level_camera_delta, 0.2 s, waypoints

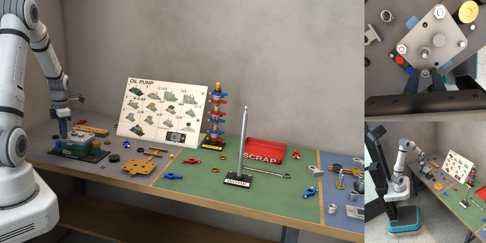R -490 559 1300, -1 100 0, 56 0 -83, 26. Base. Camera 1459, 1 35 94, 100 -3 0

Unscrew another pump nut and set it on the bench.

R501499499500562500500
